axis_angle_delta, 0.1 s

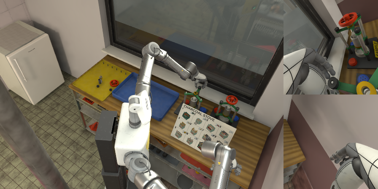R 533 -176 1255, 0 0 -100, 100 0 0, 104, tips 9 -10 133, 25 112 135, 6 113 135, -11 113 131. L 518 628 1037, 0 0 -100, -98 -17 0, 34, tips 14 -25 134, 25 -75 136, 7 -76 135, -11 -45 69. Base. Camera 160 -739 2407, -6 67 -74, 100 8 -1

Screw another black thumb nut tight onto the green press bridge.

right position: 0.0 0.0 0.0; thumb: 0.0 0.0 0.0; middle: 0.0 0.0 0.0; ring: 0.0 0.0 0.0
left position: -0.1 0.1 0.7; rotation: -0.07 0.08 0.99 1.0; gripper: 3.4; thumb: 0.0 0.1 0.0; index: 0.0 0.1 0.0; middle: 0.0 0.0 0.0; ring: 0.0 0.1 0.2
base: 0.0 0.0 0.0
